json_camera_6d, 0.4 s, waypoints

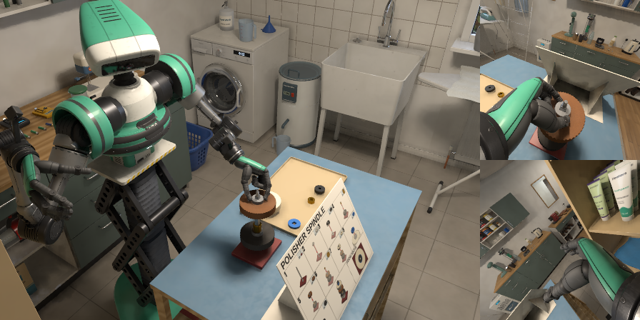R -351 60 885, 95 26 15, -4 61 -79, 96, tips 15 -12 123, 21 106 124, 4 106 125, -13 107 122, -28 104 102. L 57 114 1282, 7 98 -19, -100 6 -6, 21, tips 15 -21 124, 15 -68 125, 6 -45 63, -10 -43 56, -22 -42 51. Base. Camera 1076, -2 -81 -58
{"right": {"position": [-0.351, 0.060, 0.885], "rotation": [0.298, -0.750, -0.591, -0.042, 0.608, -0.793], "gripper": 0.096, "thumb": [0.015, -0.012, 0.123], "index": [0.021, 0.106, 0.124], "middle": [0.004, 0.106, 0.125], "ring": [-0.013, 0.107, 0.122], "little": [-0.028, 0.104, 0.102]}, "left": {"position": [0.057, 0.114, 1.282], "rotation": [0.051, -0.192, -0.980, -0.996, 0.061, -0.064], "gripper": 0.021, "thumb": [0.015, -0.021, 0.124], "index": [0.015, -0.068, 0.125], "middle": [0.006, -0.045, 0.063], "ring": [-0.010, -0.043, 0.056], "little": [-0.022, -0.042, 0.051]}, "base": [0.000, 0.000, 0.000]}

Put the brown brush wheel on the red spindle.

{"right": {"position": [-0.350, 0.061, 0.884], "rotation": [0.299, -0.749, -0.591, -0.043, 0.608, -0.793], "gripper": 0.096, "thumb": [0.015, -0.012, 0.123], "index": [0.021, 0.106, 0.124], "middle": [0.004, 0.106, 0.125], "ring": [-0.013, 0.107, 0.122], "little": [-0.028, 0.104, 0.102]}, "left": {"position": [0.059, 0.155, 1.311], "rotation": [0.052, -0.192, -0.980, -0.996, 0.063, -0.065], "gripper": 0.005, "thumb": [0.017, -0.039, 0.120], "index": [0.018, -0.050, 0.120], "middle": [0.006, -0.045, 0.063], "ring": [-0.010, -0.044, 0.055], "little": [-0.022, -0.042, 0.051]}, "base": [0.000, 0.000, 0.000]}
